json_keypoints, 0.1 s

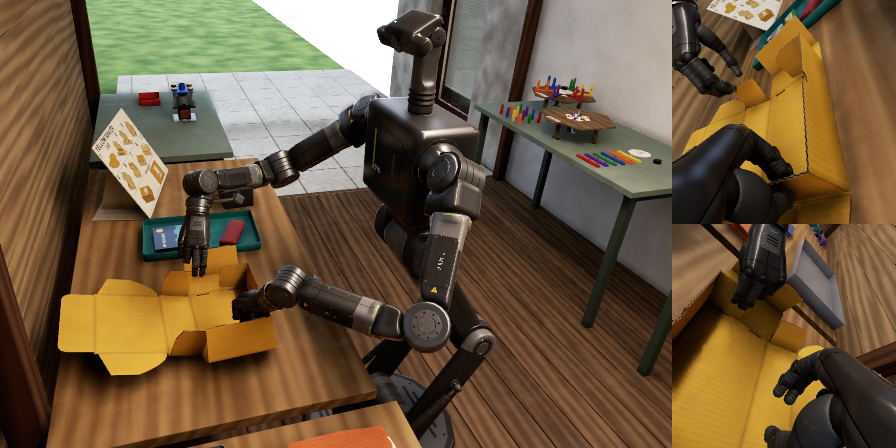R 539 -87 923, 15 3 -99, 19 98 5, 29, tips 15 25 124, 24 69 125, 6 69 125, -10 41 66, -21 39 59. L 448 109 856, 20 -2 -98, -37 92 -10, 0, tips 12 -40 123, 22 -49 123, 7 -54 126, -10 -43 56, -22 -42 51. Base. Camera 656 1136 1728, -33 -81 -48, -94 35 5
{"right": {"points": [521.4, -90.0, 1042.0, 534.5, -111.2, 922.1, 543.7, -62.7, 924.7], "thumb": [14.6, 24.6, 124.2], "index": [23.7, 68.9, 125.3], "middle": [6.3, 69.1, 125.4], "ring": [-9.6, 40.7, 65.8], "little": [-21.1, 39.3, 59.4]}, "left": {"points": [424.7, 112.1, 973.2, 444.3, 118.6, 854.6, 451.8, 100.2, 856.5], "thumb": [11.9, -39.8, 122.8], "index": [21.6, -49.4, 123.4], "middle": [6.8, -54.4, 125.5], "ring": [-10.4, -42.5, 55.5], "little": [-21.9, -41.9, 50.5]}, "base": [0.0, 0.0, 0.000]}

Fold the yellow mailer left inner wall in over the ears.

{"right": {"points": [556.2, -122.3, 1037.0, 577.1, -142.8, 917.9, 586.5, -94.1, 921.6], "thumb": [14.7, 24.4, 124.1], "index": [23.6, 68.4, 125.6], "middle": [6.3, 69.0, 125.2], "ring": [-9.6, 40.7, 65.1], "little": [-20.9, 39.4, 59.4]}, "left": {"points": [424.9, 112.2, 969.9, 444.9, 119.0, 851.4, 452.4, 100.6, 853.3], "thumb": [22.9, -63.0, 112.7], "index": [20.5, -43.1, 120.6], "middle": [4.5, -37.5, 115.3], "ring": [-10.1, -42.4, 55.5], "little": [-21.4, -41.5, 51.1]}}
